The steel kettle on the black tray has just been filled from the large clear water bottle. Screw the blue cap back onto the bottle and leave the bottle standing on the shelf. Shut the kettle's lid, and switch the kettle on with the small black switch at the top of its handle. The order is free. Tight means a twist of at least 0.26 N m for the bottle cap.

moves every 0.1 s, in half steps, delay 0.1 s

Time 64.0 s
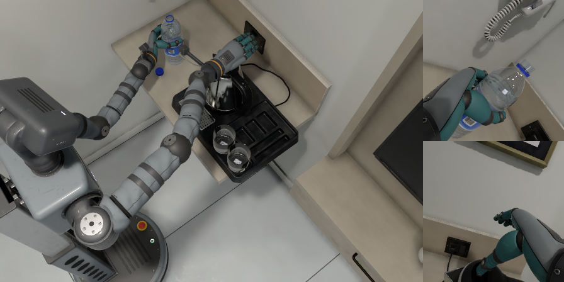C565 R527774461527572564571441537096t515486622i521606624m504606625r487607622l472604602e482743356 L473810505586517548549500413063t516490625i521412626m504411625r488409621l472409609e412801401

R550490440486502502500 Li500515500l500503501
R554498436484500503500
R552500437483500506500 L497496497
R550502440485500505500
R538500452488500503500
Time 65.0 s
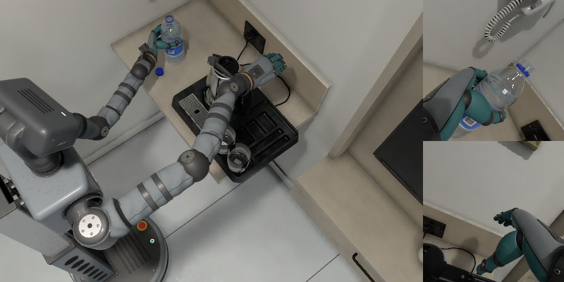C565 R547773440524585547574453547096t515487623i521606624m504606625r487607622l472604602e494735342 L473810505586517548549500413063t516489625i521412626m504411625r488409621l472409608e412801401

hold
R496508495
R496520495 Ll501500500
R496528495
R498532495
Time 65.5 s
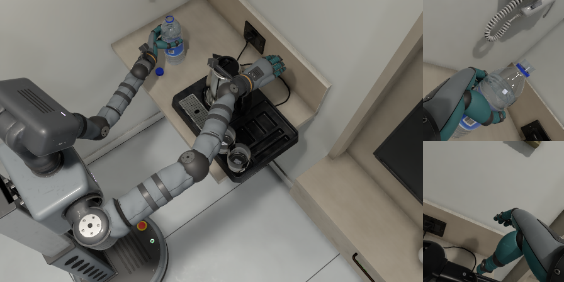C565 R547776440524585547575453547096t515487623i521606624m504606625r487607622l472604602e494737342 L473810505586517548549500413063t515489625i521412626m504411625r488409621l473408608e412801401

R498528495
R496522495
R495518494
R497514493
R497512493
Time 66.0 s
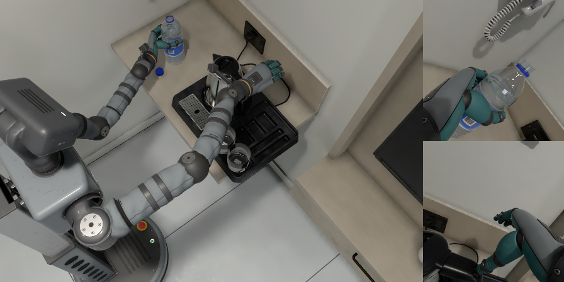C565 R547783440524585547575453547096t515488623i521606624m504606625r487607622l472604602e494741343 L473810505586517548549500413063t515489625i521412626m504411625r487409621l473407608e412801401

Ll500499500
R496496495
R498484495t499500500
R498462495
R497448493
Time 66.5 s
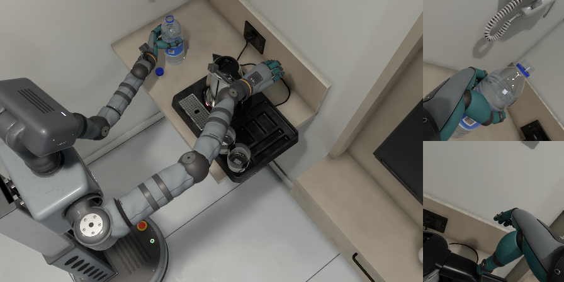C565 R547781440524585547575453547096t515488623i521606624m504606625r487607622l472604602e494741343 L473810505586517548549500413063t515489625i521412626m504411625r487409621l473407608e412801401

R495450494
R495464494
R498482495
R498494495
hold
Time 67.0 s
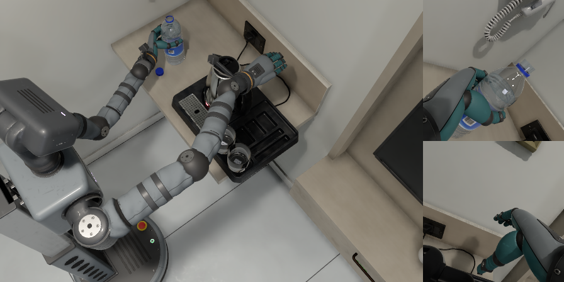C565 R547772440524585547575453547096t515488623i521606624m504606625r487607622l472604602e494735342 L473810505586517548549500413063t515489625i521412626m504411625r487409621l473407608e412801401

hold
R486498489502498504500 L496494495
R471498485505496506500 L496490495
R452498476509496511500 L496482491e490502507
R433496469511494519500 L494474487e481506506
